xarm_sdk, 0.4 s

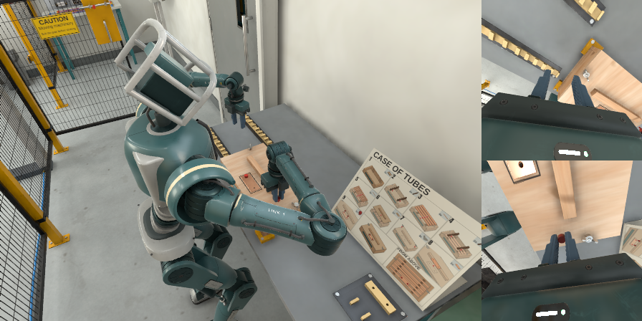R 327 -131 140, 0 0 -100, 100 0 0, 14. L 374 297 191, 1 2 -100, 35 -94 -1, 42. Base. Camera -36 -741 941, 27 70 -66, 90 -42 -8
right.set_servo_cartesian([327.0, -131.2, 140.2, -179.9, 0.2, 90.1])
right.set_gripper_position(109)
left.set_servo_cartesian([374.3, 296.9, 191.5, -179.3, -0.9, 20.2])
left.set_gripper_position(322)
base.move(0.0, 0.0, 0.0)

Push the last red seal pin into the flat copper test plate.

right.set_servo_cartesian([300.1, -34.9, 137.5, -179.9, -0.1, 90.1])
right.set_gripper_position(55)
left.set_servo_cartesian([374.3, 296.9, 191.4, -179.3, -0.9, 20.2])
